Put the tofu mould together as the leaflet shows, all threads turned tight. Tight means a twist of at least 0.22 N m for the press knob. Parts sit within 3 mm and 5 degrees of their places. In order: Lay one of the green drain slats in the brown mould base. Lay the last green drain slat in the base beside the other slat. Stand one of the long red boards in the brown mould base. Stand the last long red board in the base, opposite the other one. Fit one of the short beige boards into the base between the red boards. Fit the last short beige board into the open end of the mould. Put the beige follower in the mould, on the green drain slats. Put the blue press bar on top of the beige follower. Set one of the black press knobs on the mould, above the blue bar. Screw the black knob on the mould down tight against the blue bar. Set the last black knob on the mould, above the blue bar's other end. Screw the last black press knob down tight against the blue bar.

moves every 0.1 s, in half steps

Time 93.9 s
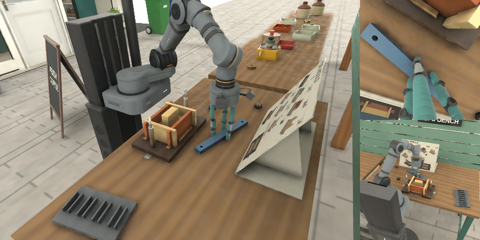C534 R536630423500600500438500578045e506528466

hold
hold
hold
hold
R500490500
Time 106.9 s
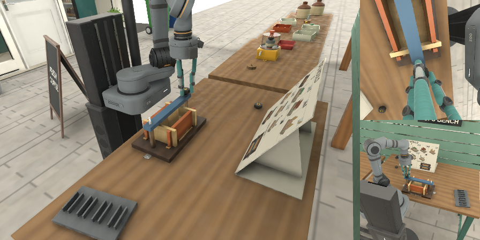C534 R503598453501600500400501505033e479511506

R500500500
hold
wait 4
R500500500500544500500
R500500500500586500500
R500500500500600500500
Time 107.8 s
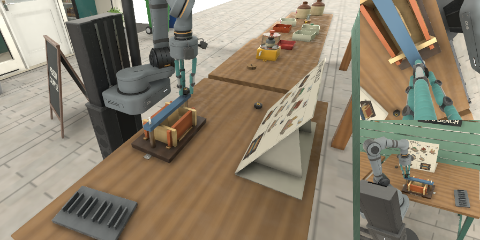C534 R503598453501600500407501536033e479511506

R500502500500600498500
R500502500500600498500
R500502500502602498500
R500502500500602498500
R500502500500600498500
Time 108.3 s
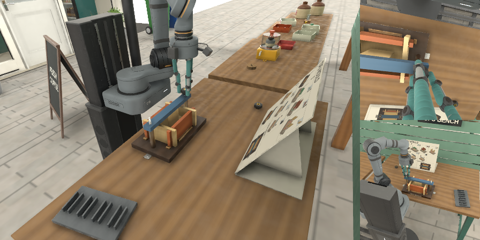C534 R503598453500600499475501597033e479511506

R500502500501602496500
R500502500501602496500
R500502500501602496500
R500502500501602496500
R500502500501602496500
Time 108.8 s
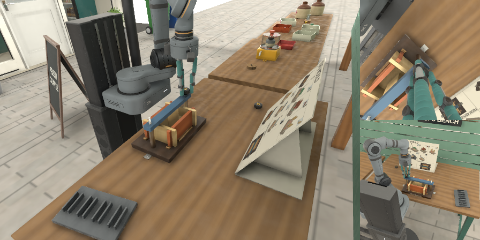C534 R503598453499600500566500576033e479511505

R500502500499594496500
R500502500499558496500
hold
hold
R500502500498500498500
hold
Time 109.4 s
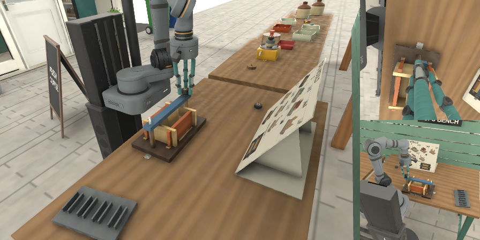C534 R503598453500600500592500539033e479511505

hold
R500500500500500500500
hold
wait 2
R500500500500500500512
hold
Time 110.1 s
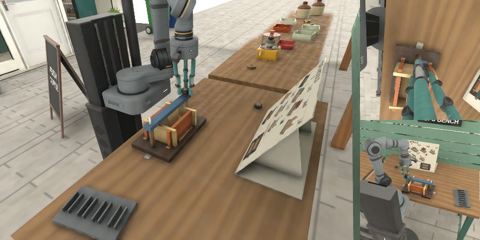C534 R503598453499600500592500539038e479511505

hold
hold
R500500500500496500500
R500500500498464498500
R500502500498426498500
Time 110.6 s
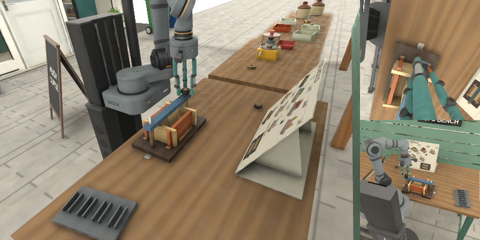C534 R503598453501600500583500556045e479511506

R500502500500404500500
R500500500500398502500
R500500500500398502500
R500500500500398500500
R500500500500400500500
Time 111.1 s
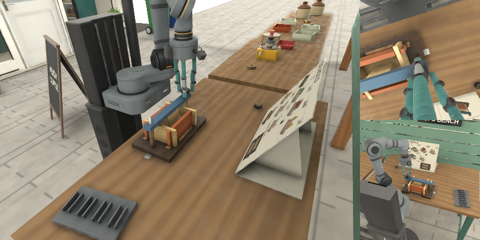C534 R503598453500600500502500600045e479511505

R500500500500400500500
R500500500500398500500
R500500500498398500500
R500500500498398500500
R500500500500398502500
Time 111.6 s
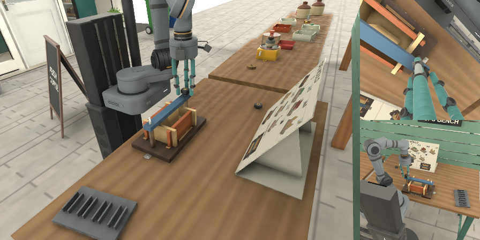C534 R503598453501600500419501559045e479512506

R500500500500400502500
R500500500500400500500
R498500500500398500500
R498500500500398502500
R500500500500398502500
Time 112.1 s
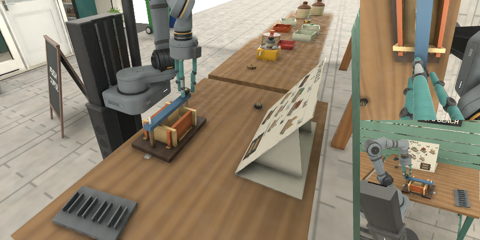C534 R503598453500600500406500467045e479512505

R502500500500400500500
R500500500500400500500
R500500500500398500500
R500500500500398502500
R500500500498398502500
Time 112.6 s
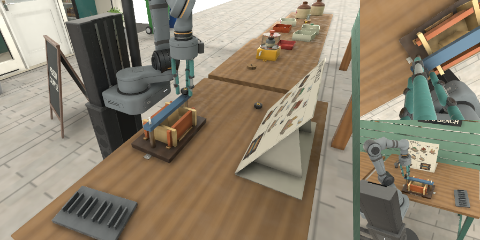C534 R503598453500600500473500404045e479512505

R500500500500398500500
R500500500500402500500
R500500498500434500500
R500500500500474500500
R500500500
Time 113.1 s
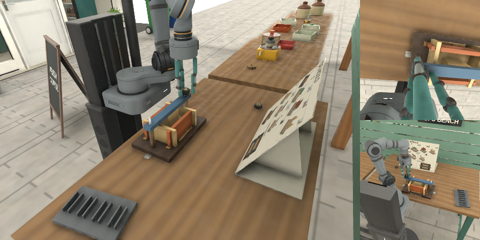C534 R503598453501600500531500405045e478512505

hold
R500500500500502500477
hold
R500500500
hold
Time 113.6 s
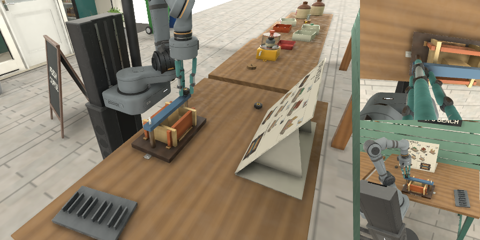C534 R503598453501600500531500405034e478512505

hold
hold
hold
hold
R500500500500502500500
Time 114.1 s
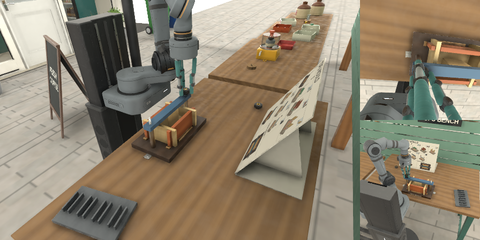C534 R503598453501600500530500405033e478512505

R500500500500534500500
R500500500500578500500e508494501
R500500500500600500500
R500500500500604500500
R500500500502606498500
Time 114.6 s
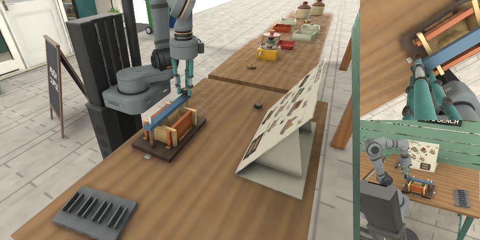C534 R503598453500600500455500411033e479512506

R500500500500606498500
R500500500500604498500
R500500500502604498500
R500500500500606498500
R500500500500606498500
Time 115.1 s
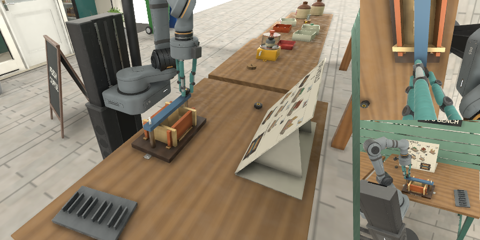C534 R503598453499600500401499490033e479512505

R500500500501606496500
R500500500501604496500
R500500500501604496500
R500500500501606496500
R500500500501606496500
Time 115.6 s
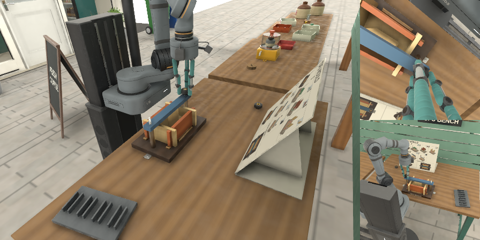C534 R503598453499600500437499578033e479511505

R500500500498606498500
R500500500498606498500
R500500500499604496500
R500500500499604496500
R500500500498606498500
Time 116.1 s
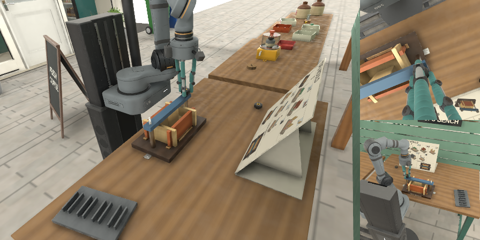C534 R503599453499600501532500595033e479511505

R500500500498606498500
R500500500498604498500
R500500500498604498500
R500500500498602498500
R500500500498570498500
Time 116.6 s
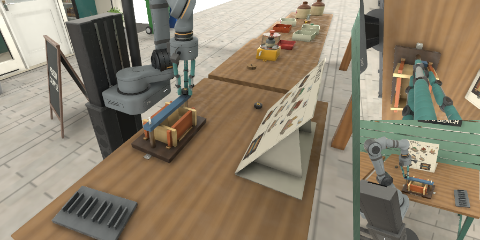C534 R503599453500600501596500529033e479511505

R500500500498528498500
hold
hold
R500500500498500498512
hold
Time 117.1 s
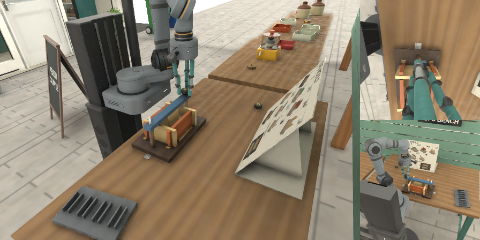C534 R503599453500600501597500524036e479511505

hold
hold
hold
hold
R500500500500482500500
R500500500500442502500
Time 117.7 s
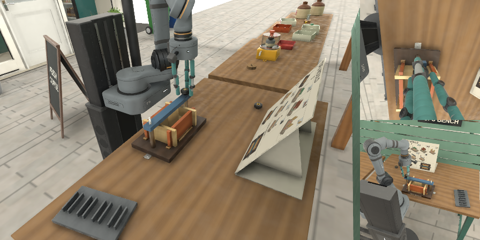C534 R503599453501600500596499529045e479512505

R500500500498410502500
R500500500498398500500
R500500500500396500500
R500500500500394502500
R500500500500394502500
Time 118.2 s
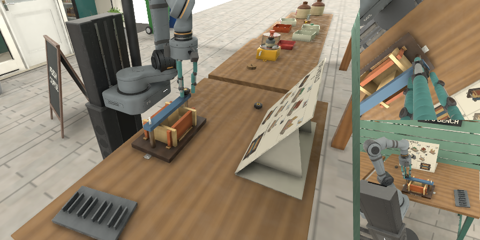C534 R503599453500600500534500594045e479512505

R500500500500396500500
R500500500500396500500
R500500500500394500500e506496501
R500500500500394500500
R498500502498396500500
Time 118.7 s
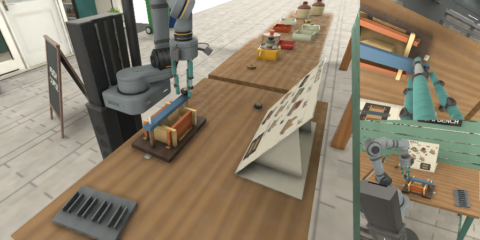C534 R503599453501600501439500580045e480511505

R500500498498396502500
R500502498498396502500
R500500500500396502500
R500500500500396500500
R500500500500394500500
